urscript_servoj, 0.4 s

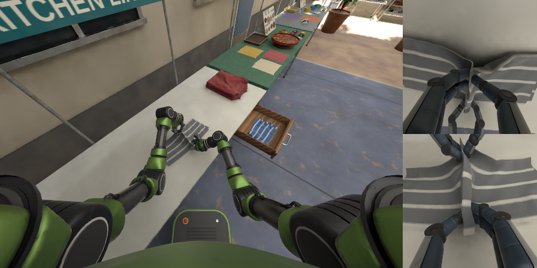R joints -14 13 77 59 -85 33, 581 65 810, 48 56 -67, 76 -65 0, 0, tips 0 -10 146, 12 6 147, -12 7 148. L joints -3 23 83 22 -75 144, 650 153 860, -4 2 -100, 77 -64 -4, 0, tips 0 10 145, 12 -7 146, -12 -7 146. Torso joints 617. Base. Head 0 55. Camera 107 0 1612, 57 0 -82, 0 -100 0
servoj([-0.2490, 0.2197, 1.3448, 1.0262, -1.4801, 0.5760]) # right
rq_move(255) # right
set_thumb([0.000, -0.010, 0.146]) # right
set_index([0.012, 0.006, 0.147]) # right
set_middle([-0.012, 0.007, 0.148]) # right
servoj([-0.0536, 0.4040, 1.4459, 0.3902, -1.3175, 2.5051]) # left
rq_move(254) # left
set_thumb([0.000, 0.010, 0.145]) # left
set_index([0.012, -0.007, 0.146]) # left
set_middle([-0.012, -0.007, 0.146]) # left
set_torso([0.617])
set_base([0.000, 0.000, 0.0000])
set_head([-0.0001, 0.9596])

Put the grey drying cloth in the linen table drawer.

servoj([-0.2672, 0.2472, 1.4166, 0.9577, -1.5705, 0.7436]) # right
set_thumb([0.000, 0.026, 0.123]) # right
set_index([0.012, -0.020, 0.132]) # right
set_middle([-0.012, -0.023, 0.131]) # right
servoj([-0.0468, 0.4140, 1.4566, 0.4086, -1.3455, 2.5162]) # left
rq_move(255) # left
set_thumb([0.000, -0.020, 0.125]) # left
set_index([0.012, 0.019, 0.132]) # left
set_middle([-0.012, 0.017, 0.133]) # left
set_base([0.000, 0.000, -0.0002])
set_head([-0.0007, 0.9569])
